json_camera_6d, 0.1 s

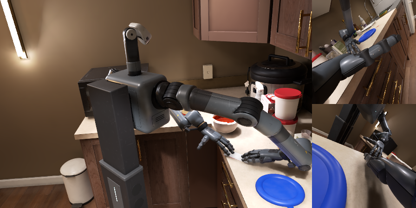R 498 312 1182, -15 85 51, -76 -42 49, 17, tips 58 103 74, 32 131 109, 6 143 110, -21 133 107. L 317 256 1323, 23 94 25, -74 0 68, 94, tips 125 -25 44, 32 -130 110, 6 -141 112, -20 -131 109. Camera 1675, -10 -92 -38
{"right": {"position": [0.498, 0.312, 1.182], "rotation": [-0.629, 0.317, -0.710, -0.764, -0.424, 0.487], "gripper": 0.017, "thumb": [0.058, 0.103, 0.074], "index": [0.032, 0.131, 0.109], "middle": [0.006, 0.143, 0.110], "ring": [-0.021, 0.133, 0.107]}, "left": {"position": [0.317, 0.256, 1.323], "rotation": [-0.637, 0.341, -0.691, -0.736, -0.002, 0.677], "gripper": 0.094, "thumb": [0.125, -0.025, 0.044], "index": [0.032, -0.130, 0.110], "middle": [0.006, -0.141, 0.112], "ring": [-0.020, -0.131, 0.109]}}

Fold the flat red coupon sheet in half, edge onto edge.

{"right": {"position": [0.498, 0.314, 1.183], "rotation": [-0.631, 0.311, -0.711, -0.763, -0.414, 0.496], "gripper": 0.016, "thumb": [0.058, 0.103, 0.074], "index": [0.032, 0.130, 0.109], "middle": [0.006, 0.141, 0.113], "ring": [-0.021, 0.131, 0.109]}, "left": {"position": [0.318, 0.267, 1.326], "rotation": [-0.637, 0.343, -0.690, -0.723, 0.045, 0.690], "gripper": 0.094, "thumb": [0.125, -0.025, 0.044], "index": [0.031, -0.130, 0.110], "middle": [0.006, -0.141, 0.112], "ring": [-0.020, -0.131, 0.109]}}
